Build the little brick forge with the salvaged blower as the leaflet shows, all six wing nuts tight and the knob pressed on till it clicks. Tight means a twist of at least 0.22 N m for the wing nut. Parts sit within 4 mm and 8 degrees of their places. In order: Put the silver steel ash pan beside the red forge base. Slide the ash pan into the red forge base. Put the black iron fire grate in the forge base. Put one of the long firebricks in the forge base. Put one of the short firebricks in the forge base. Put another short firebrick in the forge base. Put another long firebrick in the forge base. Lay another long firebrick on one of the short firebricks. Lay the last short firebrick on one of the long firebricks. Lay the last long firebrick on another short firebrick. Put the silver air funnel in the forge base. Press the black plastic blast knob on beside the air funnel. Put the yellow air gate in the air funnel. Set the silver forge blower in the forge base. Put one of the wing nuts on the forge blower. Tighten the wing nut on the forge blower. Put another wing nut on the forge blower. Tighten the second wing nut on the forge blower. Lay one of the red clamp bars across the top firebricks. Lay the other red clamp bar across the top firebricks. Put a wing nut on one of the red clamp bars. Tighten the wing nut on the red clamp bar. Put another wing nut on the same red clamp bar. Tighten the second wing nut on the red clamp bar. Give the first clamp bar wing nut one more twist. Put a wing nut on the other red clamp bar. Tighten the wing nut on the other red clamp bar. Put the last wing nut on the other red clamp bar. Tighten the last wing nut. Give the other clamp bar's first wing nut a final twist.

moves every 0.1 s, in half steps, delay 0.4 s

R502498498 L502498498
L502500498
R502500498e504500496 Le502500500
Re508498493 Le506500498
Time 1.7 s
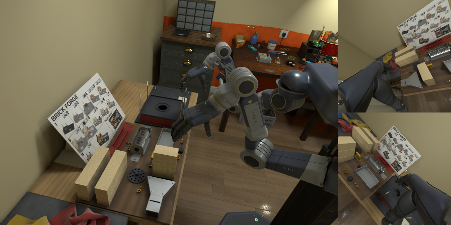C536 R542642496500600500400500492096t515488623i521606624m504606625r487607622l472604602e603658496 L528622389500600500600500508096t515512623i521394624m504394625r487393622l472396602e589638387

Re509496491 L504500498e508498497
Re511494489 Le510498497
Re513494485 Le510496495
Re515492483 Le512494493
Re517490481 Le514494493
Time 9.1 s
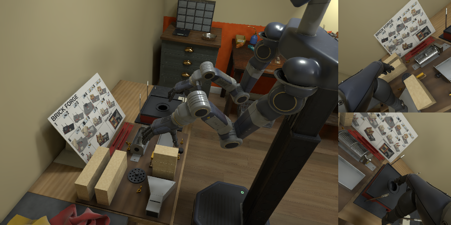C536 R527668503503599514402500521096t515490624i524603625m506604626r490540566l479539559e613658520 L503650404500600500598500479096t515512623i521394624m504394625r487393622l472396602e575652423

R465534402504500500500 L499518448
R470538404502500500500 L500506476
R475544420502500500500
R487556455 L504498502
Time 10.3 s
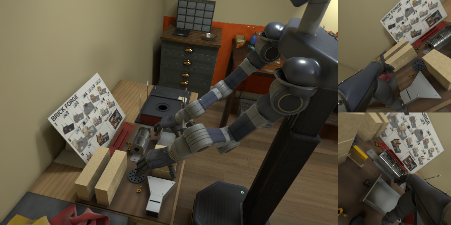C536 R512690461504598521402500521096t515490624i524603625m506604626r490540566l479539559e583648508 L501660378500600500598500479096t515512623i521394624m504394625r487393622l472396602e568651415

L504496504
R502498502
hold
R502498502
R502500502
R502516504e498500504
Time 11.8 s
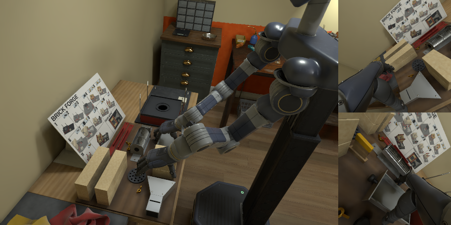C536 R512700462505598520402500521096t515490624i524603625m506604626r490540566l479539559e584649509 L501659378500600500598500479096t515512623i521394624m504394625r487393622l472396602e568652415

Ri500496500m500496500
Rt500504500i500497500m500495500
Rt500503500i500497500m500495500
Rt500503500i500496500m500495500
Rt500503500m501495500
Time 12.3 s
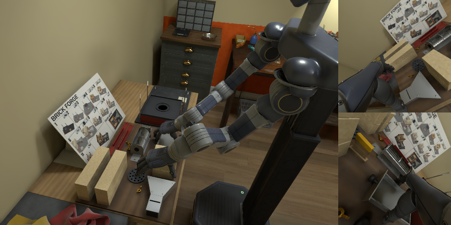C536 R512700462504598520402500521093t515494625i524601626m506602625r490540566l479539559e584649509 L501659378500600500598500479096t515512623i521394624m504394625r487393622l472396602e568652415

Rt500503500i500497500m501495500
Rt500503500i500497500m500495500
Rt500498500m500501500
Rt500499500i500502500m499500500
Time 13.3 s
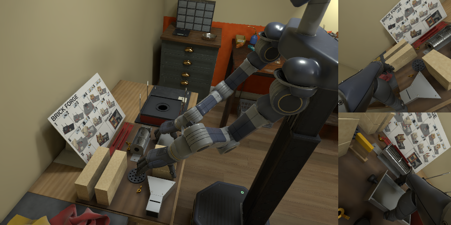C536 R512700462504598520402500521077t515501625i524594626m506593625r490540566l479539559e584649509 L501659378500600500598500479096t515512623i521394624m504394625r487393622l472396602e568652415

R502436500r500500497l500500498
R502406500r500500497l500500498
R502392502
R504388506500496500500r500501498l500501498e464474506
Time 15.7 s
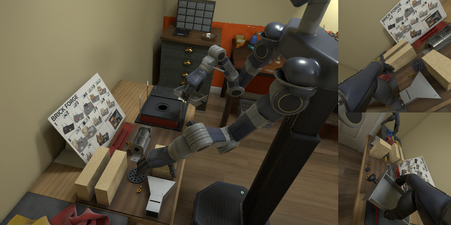C536 R541648494484598514432499427074t515503625i524592626m506592625r490543556l478542551e609653532 L502659379500600500598500479096t515512623i521394624m504394625r487393622l472396602e568652415

R537540542502462500500e548504497
R532566536500468500500e559508482
R528590530500476498500e555518446
R519604519500484498500e536524409
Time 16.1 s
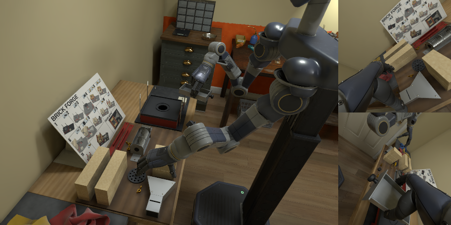C536 R549649504481598509456500410074t515503625i524592626m506592625r490543556l478542551e616654533 L502659379500600500598500479096t515512623i521394624m504394625r487393622l472396602e568652415

R511608509502490500500e514524385
R504606504e487516363
R502604500e473504369
R504592496
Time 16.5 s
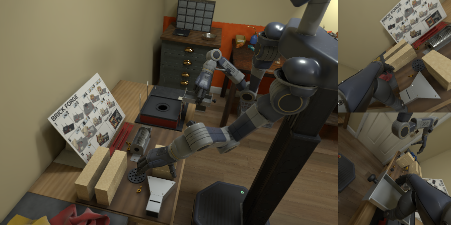C536 R555665511480598504476499403074t515503625i524592626m506592625r490543556l478542551e628657526 L502659379500600500598500479096t515512623i521394624m504394625r487393622l472396602e568651415

R506576498
R504544502
R504516502
hold
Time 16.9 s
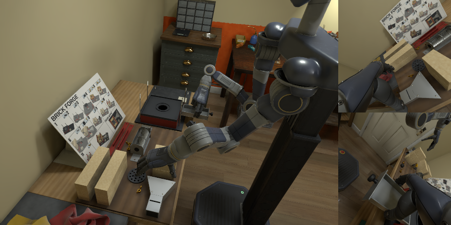C536 R556689511479598504479499402074t515503625i524592626m506592625r490543556l478542551e627660497 L501659378500600500598500479096t515512623i521394624m504394625r487393622l472396602e568651415

hold
R502496500500498498500t499528498
R500498500500496498500
R500504502
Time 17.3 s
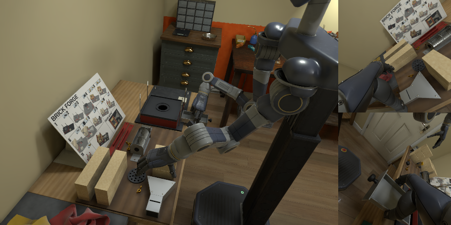C536 R556698512479598504479500402074t515503625i524592626m506592625r490543556l478542551e625659489 L502659379500600500598500479096t515512623i521394624m504394625r487393622l472396602e568652415

R498508500
R494504500
R492500501
R490498503
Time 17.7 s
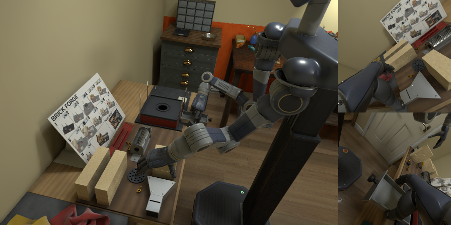C536 R556698512480598504481500402074t514503625i524592626m506592625r490543556l478542551e626660492 L501659378500600500598500479096t515512623i521394624m504394625r487393622l472396602e568652415

R490498503t502528498i500487501
R492498503
R492498503
R490498503
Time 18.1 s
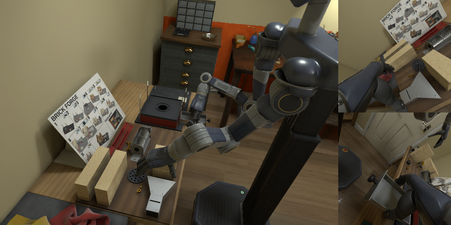C536 R554699512480598504481500402074t514503625i524592626m506592625r490543556l478542551e627660495 L501659378500600500598500479096t515512623i521394624m504394625r487393622l472396602e568652415

R490498503
hold
hold
hold
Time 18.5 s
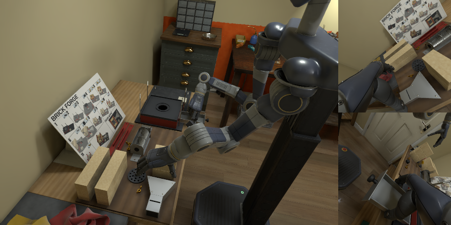C536 R552699512481598504481500402074t515503625i525592626m507592625r490543556l478542551e628661501 L502659379500600500598500479096t515512623i521394624m504394625r487393622l472396602e568652415

R508498495
R520496493
R526492494
R526488494
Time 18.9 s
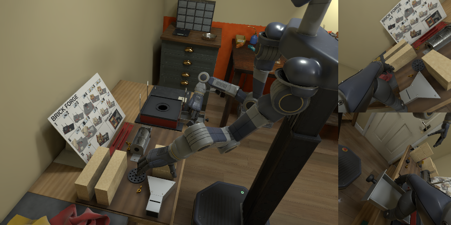C536 R551699513481598504482500402074t516503625i526592626m508592625r490543556l478542551e628661505 L502659379500600500598500479096t515512623i521394624m504394625r487393622l472396602e568652415

R518490497
hold
hold
hold
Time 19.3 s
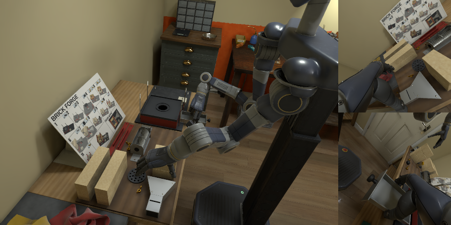C536 R554698512480598504481500402074t516503625i525592626m506592625r490543556l478542551e627660495 L501659378500600500598500479096t515512623i521394624m504394625r487393622l472396602e568652415

hold
hold
hold
R504498498
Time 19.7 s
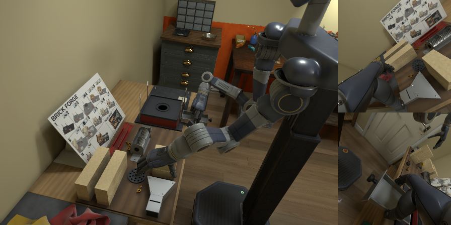C536 R556698512480598504481500402074t516503625i525592626m506592625r490543556l478542551e626660492 L502659379500600500598500479096t515512623i521394624m504394625r487393622l472396602e568652415

hold
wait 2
R500498502498500498500
R500500504
R500506504498502498500
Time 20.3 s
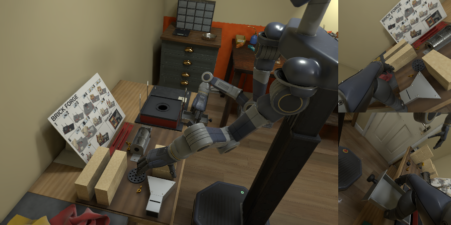C536 R556698511480598504481500402074t516503625i525592626m506592625r490543556l478542551e626660491 L502659379500600500598500479096t515512623i521394624m504394625r487393622l472396602e568652415

R498508502
R494504502
R492500501
R490498501
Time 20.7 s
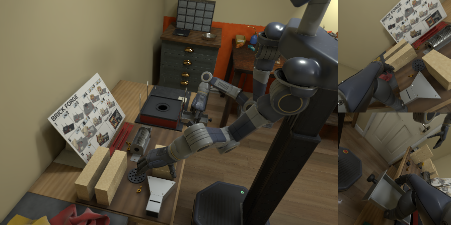C536 R556698512481598503481500402074t516503625i525592626m506592625r490543556l478542551e626660494 L502659378500600500598500479096t515512623i521394624m504394625r487393622l472396602e568652415

R490498503
R490498503
R490498503
R492498503
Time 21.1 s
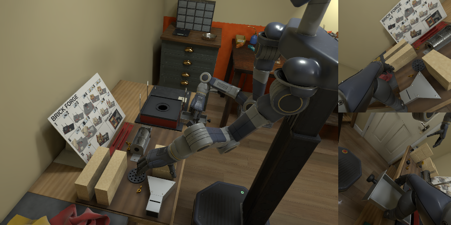C536 R554699512482598503480499402074t516503625i525592626m506592625r490543556l478542551e627660497 L502659378500600500598500479096t515512623i521394624m504394625r487393622l472396602e568652415

R492498501
R496498500
hold
hold
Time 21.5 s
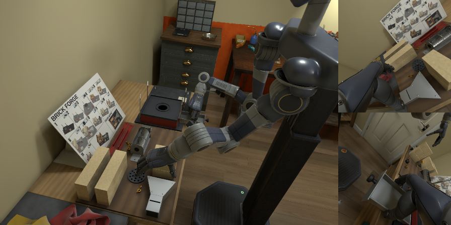C536 R551699513482598503480499402074t516503625i525592626m506592625r490543556l478542551e628661504 L502659379500600500598500479096t515512623i521394624m504394625r487393622l472396602e568652415

R488498503
R474500506
R470500506
R472498506
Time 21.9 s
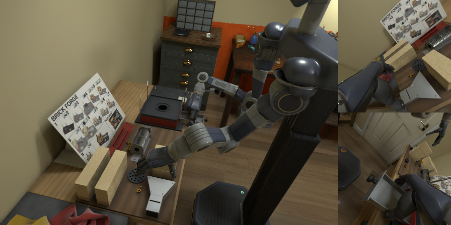C536 R550699513482598503480499402074t516503625i525592626m506592625r490543556l478542551e628660507 L501659379500600500598500479096t515512623i521394624m504394625r487393622l472396602e568652415

R480498503
R490502503
hold
hold
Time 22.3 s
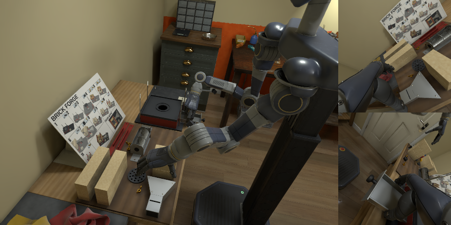C536 R545700514482598503480499402074t516503625i525592626m506592625r490543556l478542551e627659517 L502659379500600500598500479096t515512623i521394624m504394625r487393622l472396602e568652415

hold
hold
Rt500514500i499493501m500492500
Rt500499500i500499500m500499500
